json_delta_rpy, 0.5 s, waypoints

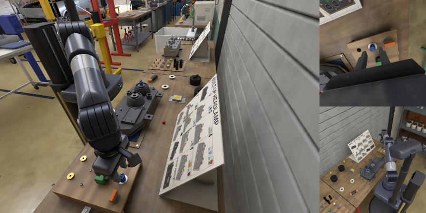R 460 -502 970, 0 1 -100, -3 -100 -1, 36. Base. Camera 649 -701 1417, -20 76 -63, 97 23 -3

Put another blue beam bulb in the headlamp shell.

{"arm": {"position": {"x": -2.1, "y": 2.3, "z": -40.3}, "rotation": {"roll": -0.5, "pitch": 0.0, "yaw": 0.0}}, "base": {"forward": 0.1, "left": 0.1, "turn_left": 0.0}}
